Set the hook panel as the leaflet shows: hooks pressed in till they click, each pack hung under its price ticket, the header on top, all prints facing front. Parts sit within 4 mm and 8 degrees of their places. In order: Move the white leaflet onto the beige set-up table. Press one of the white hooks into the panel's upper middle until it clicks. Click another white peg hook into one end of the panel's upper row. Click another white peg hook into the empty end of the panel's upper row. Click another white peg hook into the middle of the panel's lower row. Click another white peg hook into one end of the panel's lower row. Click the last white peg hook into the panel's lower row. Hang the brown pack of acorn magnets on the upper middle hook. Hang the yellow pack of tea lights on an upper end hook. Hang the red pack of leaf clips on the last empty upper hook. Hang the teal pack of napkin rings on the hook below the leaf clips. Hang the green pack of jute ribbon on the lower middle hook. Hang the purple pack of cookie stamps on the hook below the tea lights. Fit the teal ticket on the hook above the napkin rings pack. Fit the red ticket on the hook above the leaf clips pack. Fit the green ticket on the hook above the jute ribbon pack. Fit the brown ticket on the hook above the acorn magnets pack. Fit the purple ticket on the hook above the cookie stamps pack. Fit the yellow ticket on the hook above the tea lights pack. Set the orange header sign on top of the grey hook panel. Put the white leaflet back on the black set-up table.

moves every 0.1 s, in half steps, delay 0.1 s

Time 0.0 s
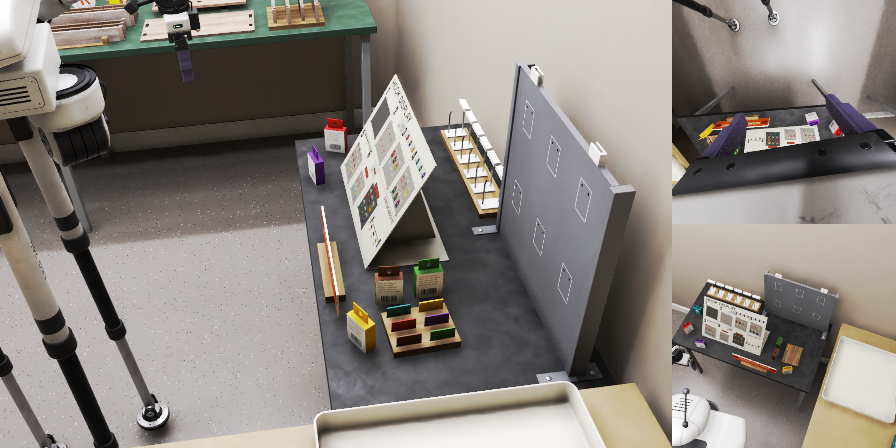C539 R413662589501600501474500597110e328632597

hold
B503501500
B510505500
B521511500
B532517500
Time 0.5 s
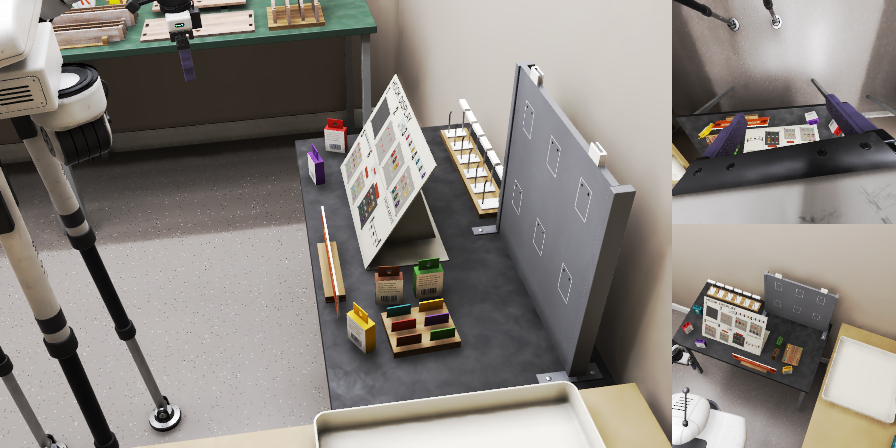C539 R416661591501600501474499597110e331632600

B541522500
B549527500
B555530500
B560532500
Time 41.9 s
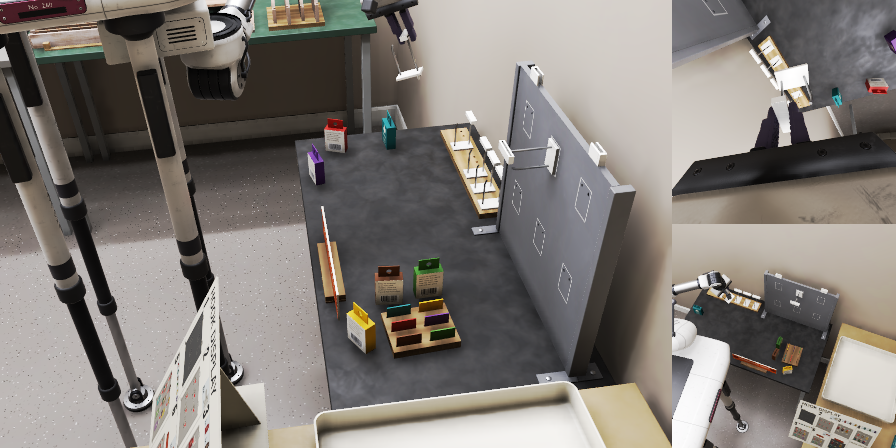C539 R538656597543590511411539523015e456625658

R582514420502490463500e592518472
R568516422501490460500e584522469
R556516426501490460500e571514469
R544516432499490460500e558500465
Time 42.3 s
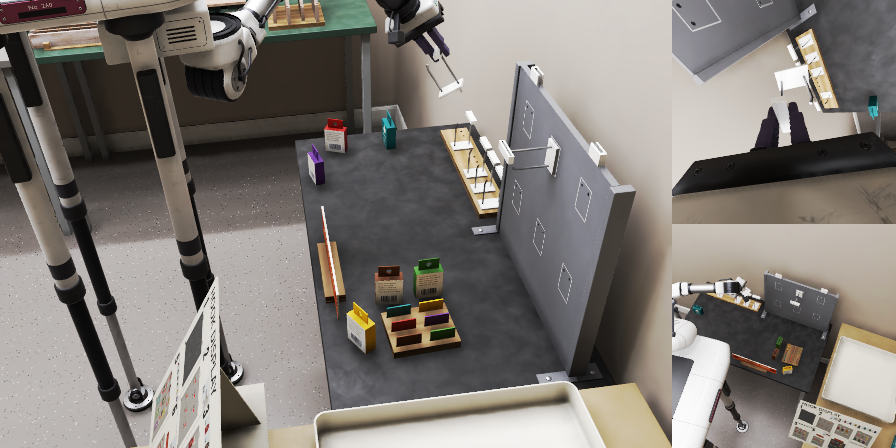C539 R552659582563576515423561517015e474629652

R533516433499490460500e561508463
R523516436498488461500e570526462
R518518441498488461500e568522455
R513516443498488461500
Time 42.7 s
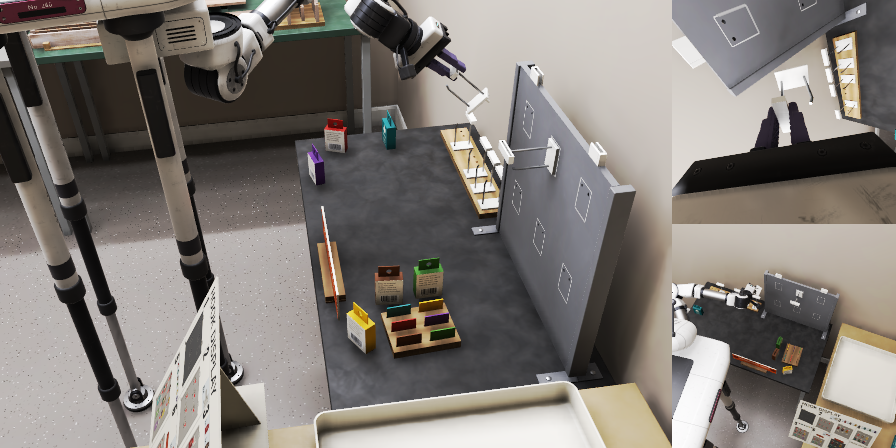C539 R558662569580557521441580511015e487631644

R508516444499488460500
R504516444498488461500e559486431
R501516448498488461500e559488423
R496516448496488461500e559494416
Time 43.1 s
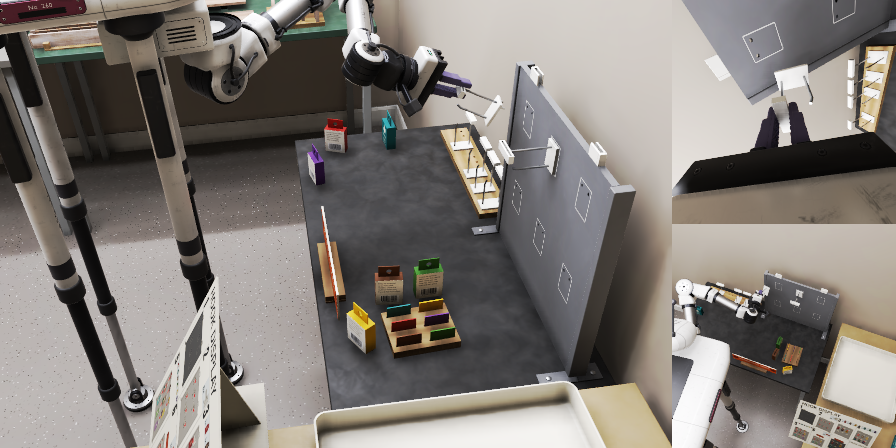C539 R559666558590533528464593505015e499629630

R492516447496488461500e561504411
R492516449497488463500e553494398
R495516452499490466500e535456381
R508510463499492472500e516442387
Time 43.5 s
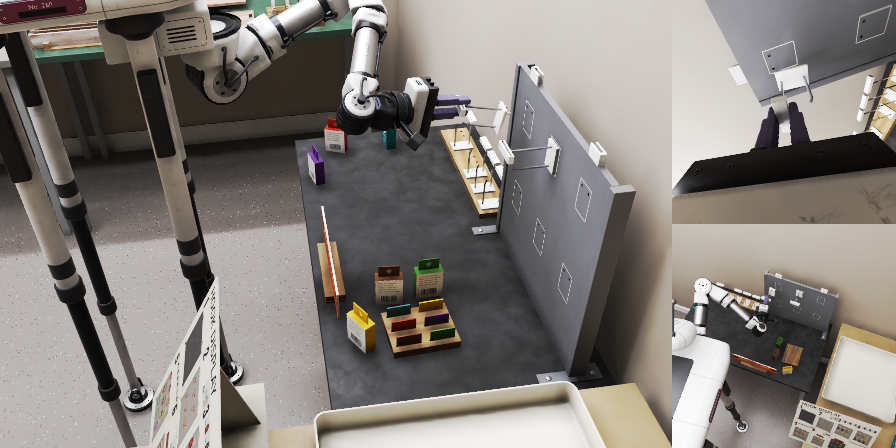C539 R558669547593510534489599501015e509627609

R521504475499494478500e506454413
R528504490497494489500e503482454
R530504499497498495500
R519500500
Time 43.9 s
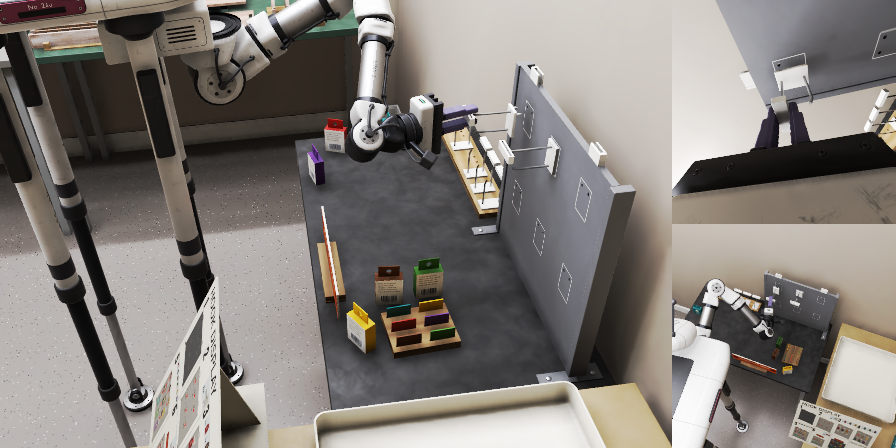C539 R563670544593500538500600500015e510621598

R508500501
hold
hold
hold
R504502499503500499500
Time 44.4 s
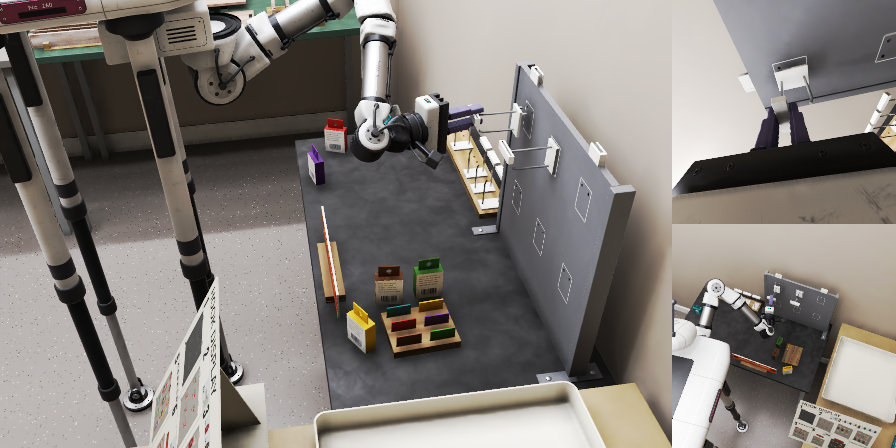C539 R564670544593500537500600500015e510621598

R511502499503502497500
R515502501
R515500501
R514500503
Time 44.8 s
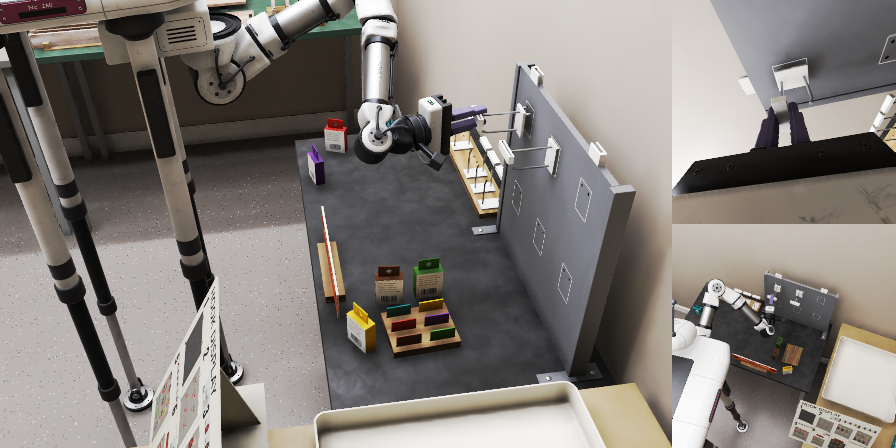C539 R566670544593498537501600501015e510621598

R512500502
hold
hold
hold
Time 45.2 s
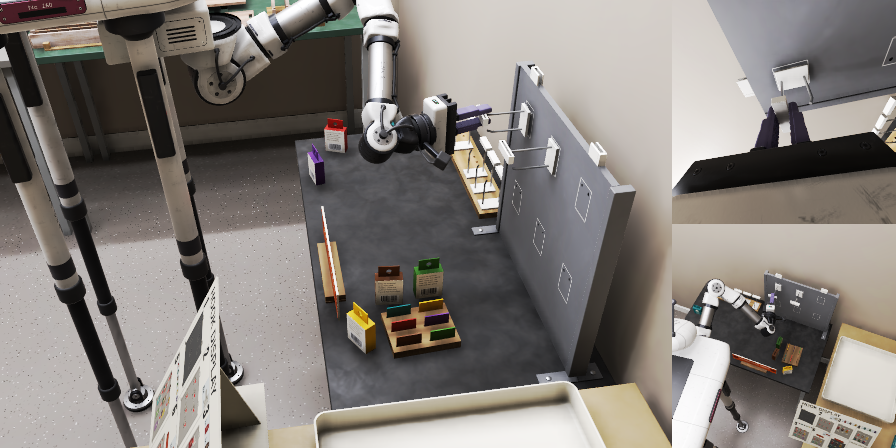C539 R568670545593498536501600501015e510621598

R504500499
R511500499
R516500501
R518500502
R522502503
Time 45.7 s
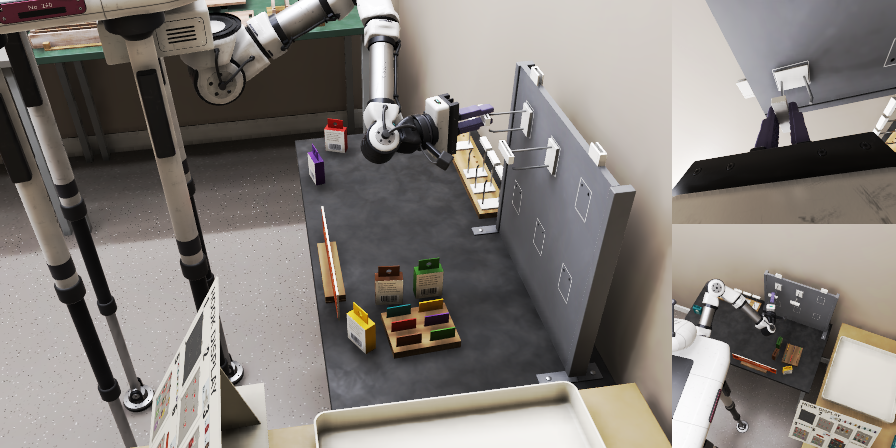C539 R569670544593499537501600501015e510622598

R526502504
R524502504
hold
R516502503
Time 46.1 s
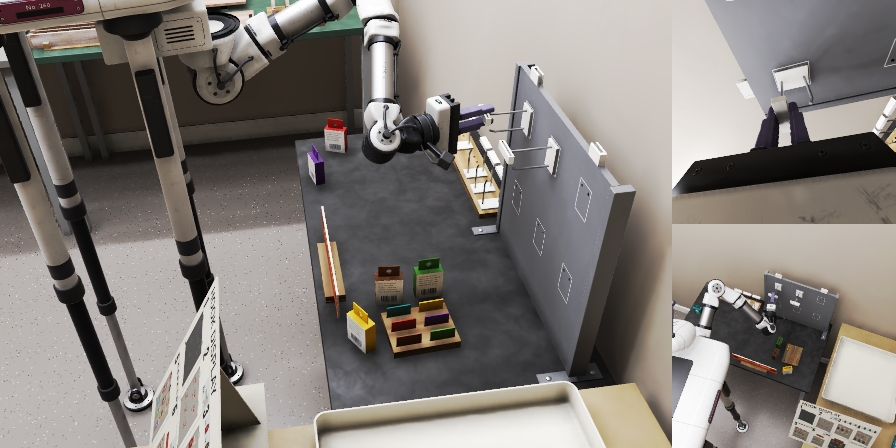C539 R569670544593499538501600501015e511622598

R506502502
R497502501
R489502501
R489502501
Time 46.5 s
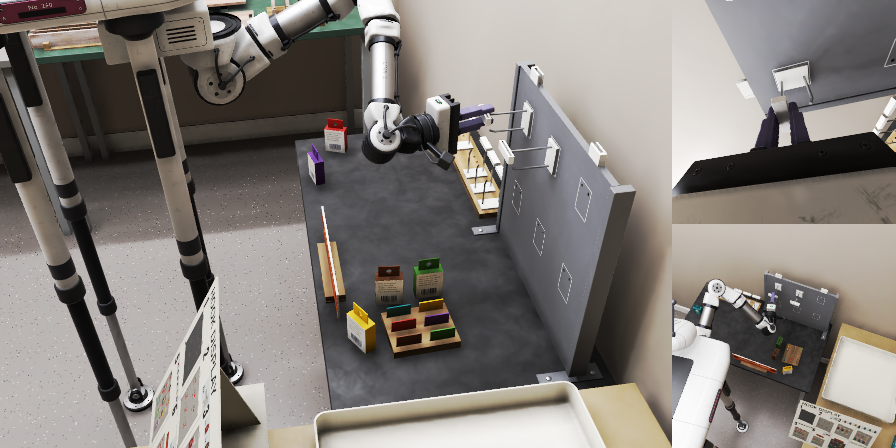C539 R569670544593499537501600501015e511621598

hold
R489502501
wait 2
R494502500
R497502501500502500523
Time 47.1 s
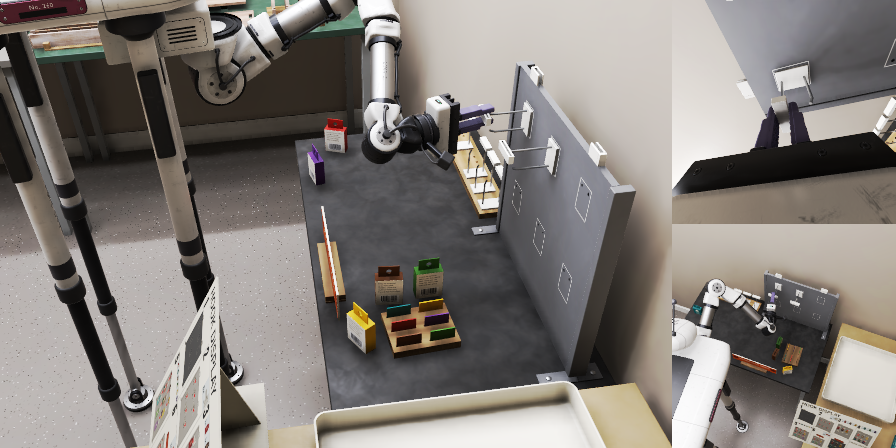C539 R569670544593498537501600501015e510621598

R499502502
hold
hold
hold
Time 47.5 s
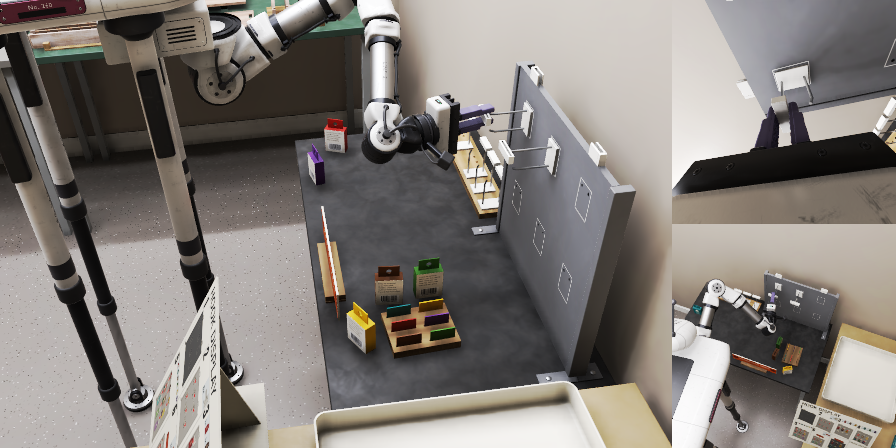C539 R569671545593499537501600501025e510621598

hold
hold
hold
R498500499
R487500494500504500500
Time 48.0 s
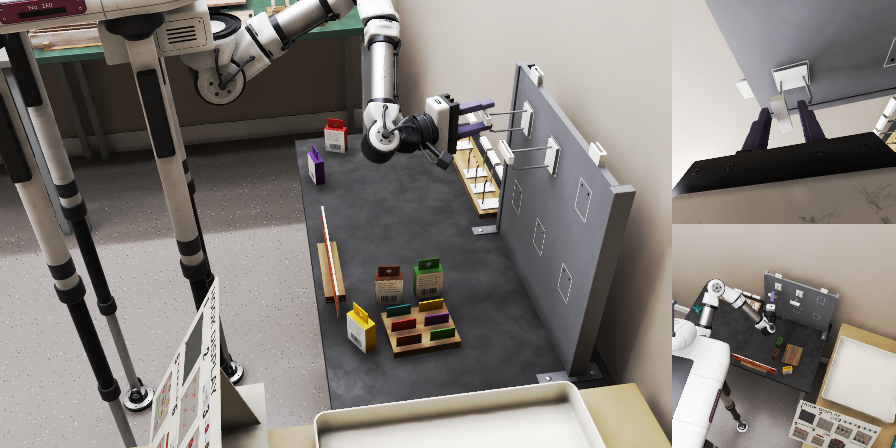C539 R569671545593498537501600501038e510621598

R475500487500510500500
R458500480499516502500
R450502479497518501500
R456502487496512507500
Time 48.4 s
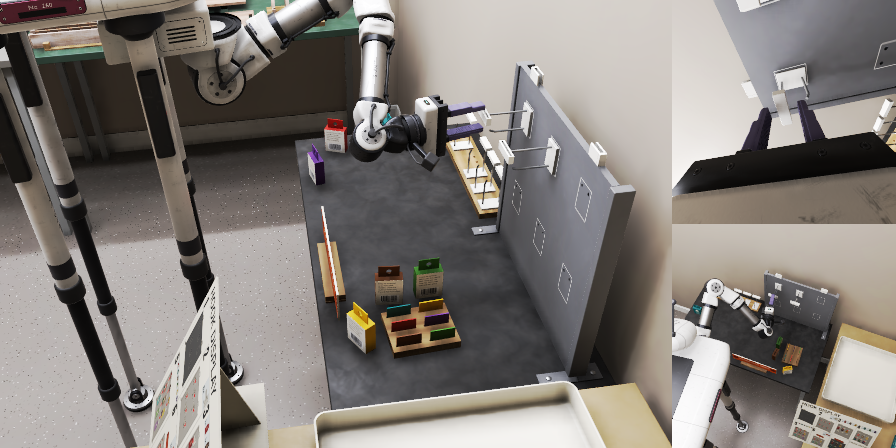C539 R562671541596499528501600501038e509620599

R468504502494502513500
R475506517491492520500
R477512526489486526500
R480516535489484532500
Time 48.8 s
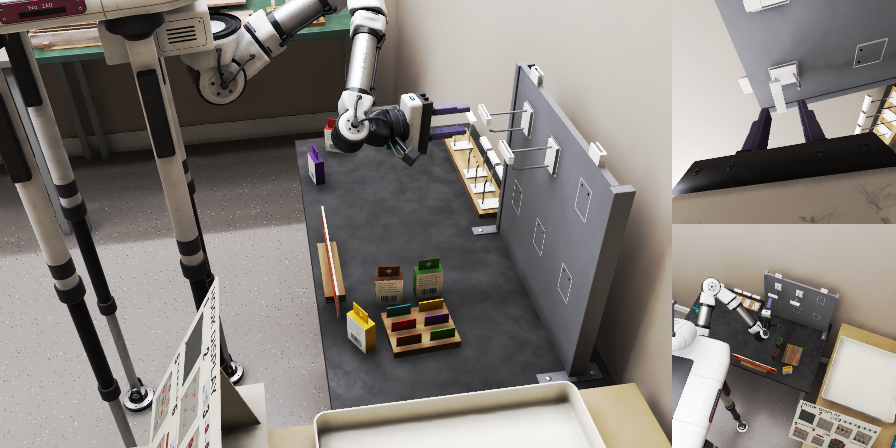C539 R556672544595513530488599494038e508619604

R480522540488484536500
R485528544488486536500
R489534547486486535500
R496540551487488538500
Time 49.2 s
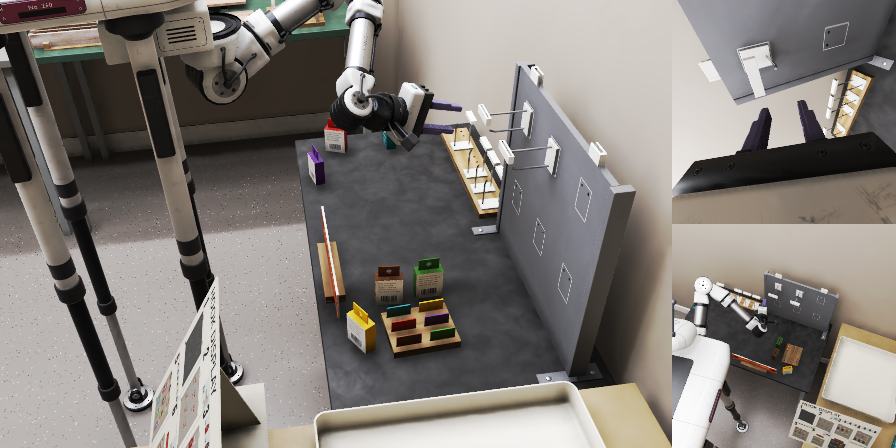C539 R552677552585539537465592484038e504622615

R503546556487490538500
R513556563489494539500
R520566568489496539500
R530576573491500539500
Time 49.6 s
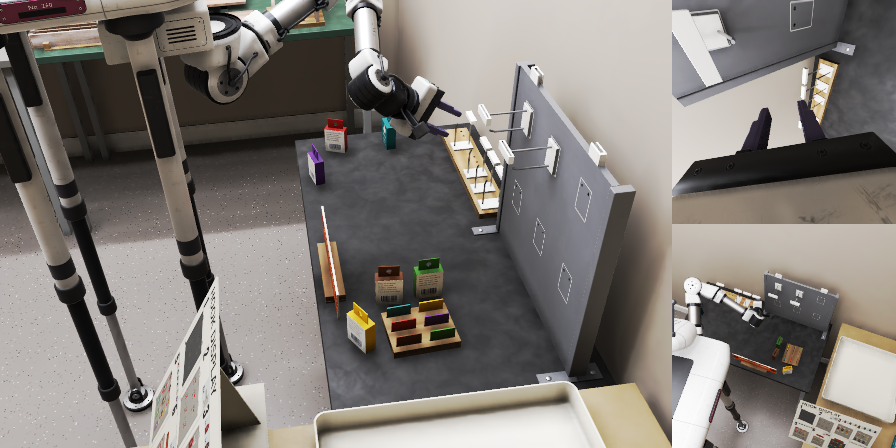C539 R555688564569563536443578475038e499628629

R539580574491504539500
R545576574489506539500
R546570570487508538500
R547564566488512536500
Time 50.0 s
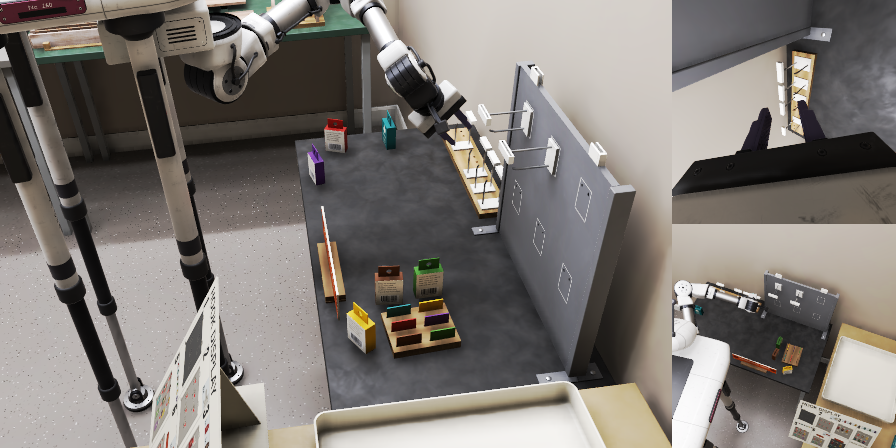C539 R563704579550581529423558472038e493636640

R549558561486514535500
R551552557486514535500
R551548557486514535500
R552542553487516534500
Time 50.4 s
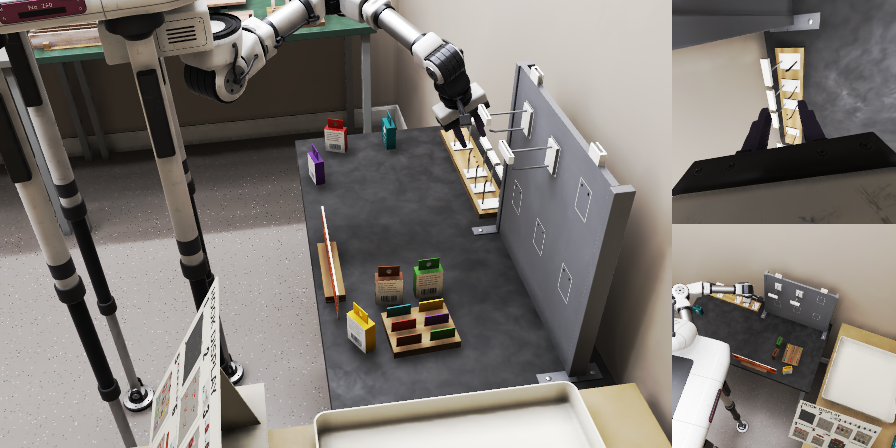C539 R573715592530594517409534476038e492645644

R553538551485516533500
R552534547485516533500
R547532543485516531500
R537536534490514524500
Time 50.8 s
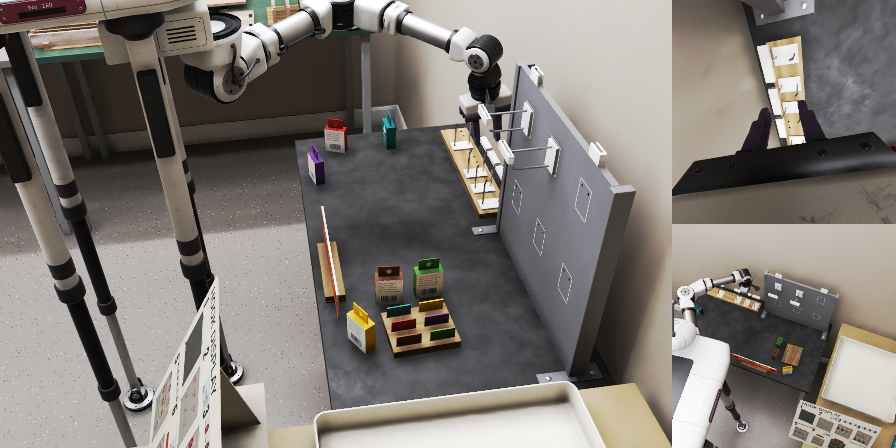C539 R584722601509600504402509484038e498654639

R528544524492510516500
R515544513
R506536506499502502500
R501520503
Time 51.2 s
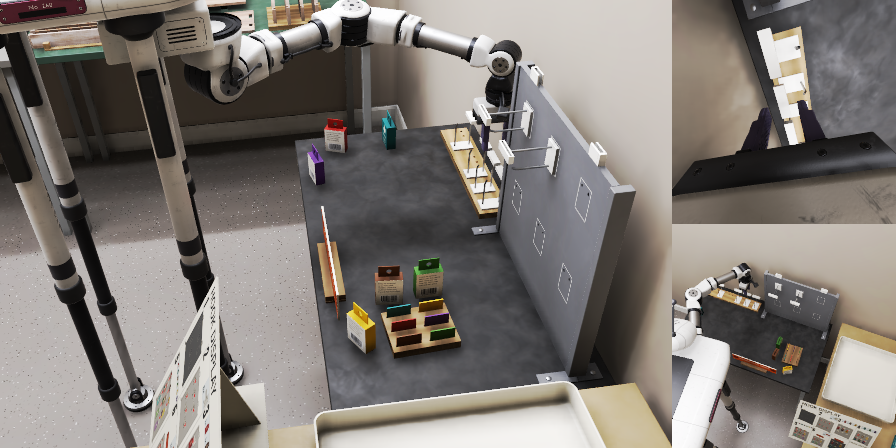C539 R587730605501600500401501489038e502660635

R500508500
R500500500500500500500
hold
hold
R500500500
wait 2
R502508501
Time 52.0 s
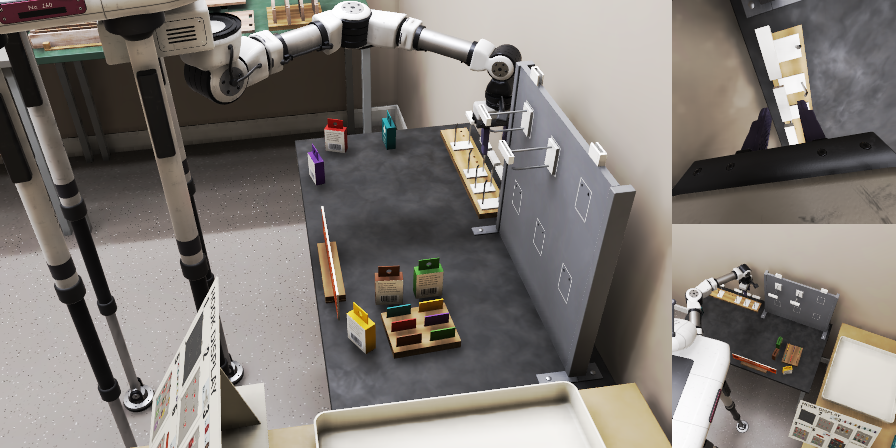C539 R587731605501600500401501489038e502661635

R502518501
R502532501
R500538500498500499500
R500534500
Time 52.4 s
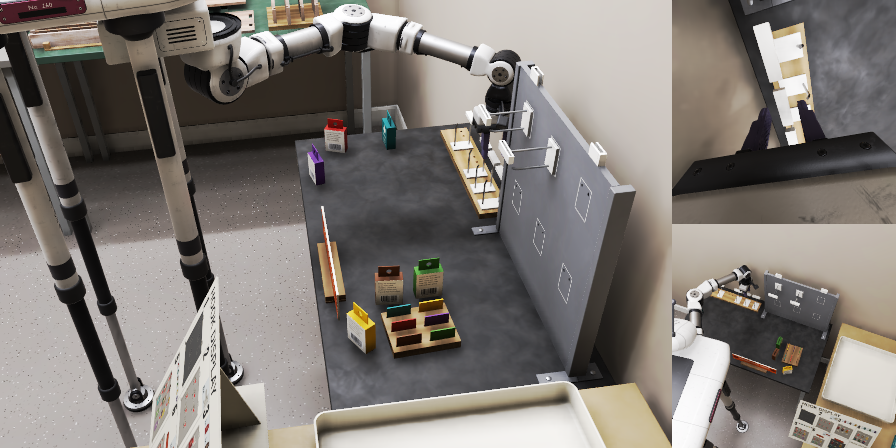C539 R588737605501600500401501489038e503663634

R500526500
hold
R500506500
hold
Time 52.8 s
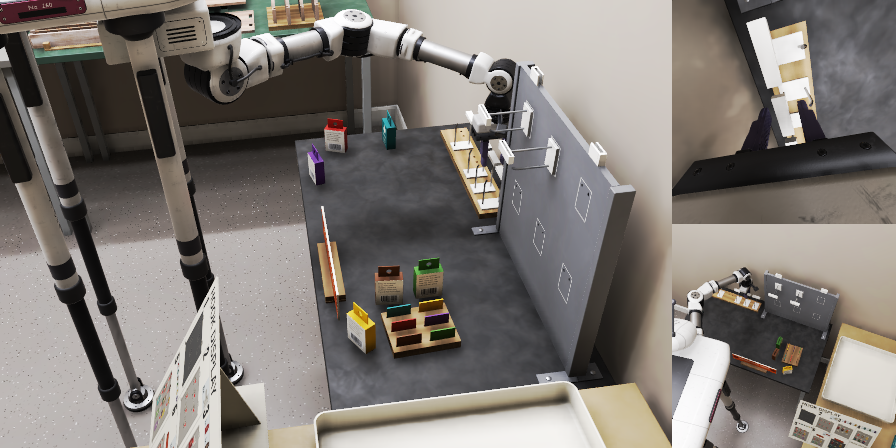C539 R588740605501600499401501489038e503665634

R500500500500500500462
hold
hold
hold
hold
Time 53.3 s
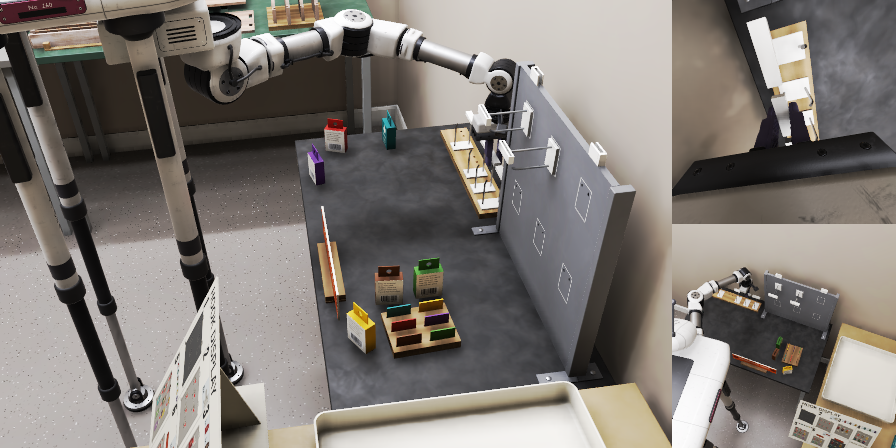C539 R588740605501600499401501489015e503665634

hold
R500494500
R500484500
R498470499
R494460498501498498500
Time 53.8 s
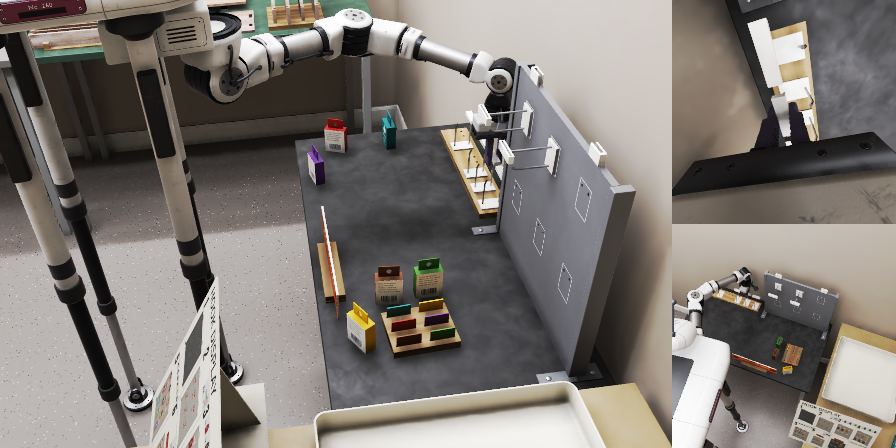C539 R588738605501600499401501489015e503664634

R478454489499496496500
R457456477497492495500
R435458466496490492500
R419460458495488490500
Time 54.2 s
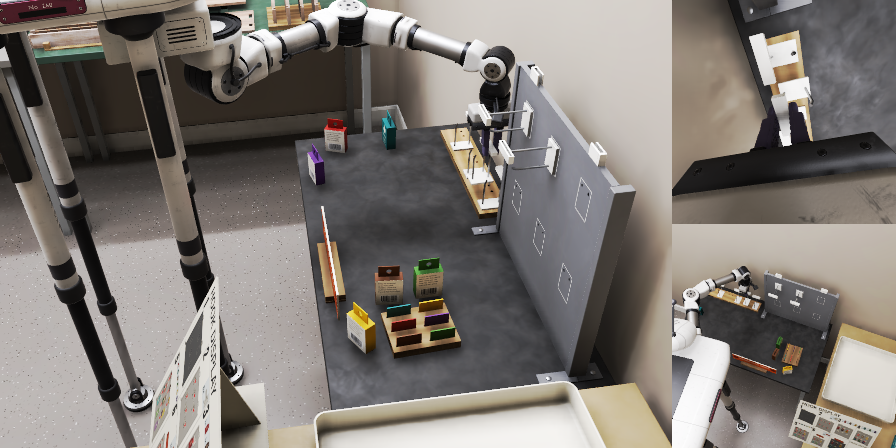C539 R582729602505600499401504485015e496658641

R410458453494488487500e439476556
R410456449494486487500
R413456446496486486500
R415458440497488484500
